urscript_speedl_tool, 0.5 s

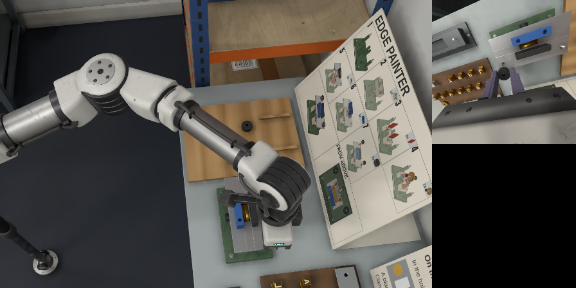R 96 905 316, -1 100 -1, -4 1 100, 25. Base. Camera 1017, -1 87 49, 100 1 0

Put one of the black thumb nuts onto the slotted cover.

speedl(in_tool([0.007, 0.000, 0.020, 0.00, 0.00, 0.00]), a=5)
rq_move(222)
set_base([0.000, 0.000, 0.000])
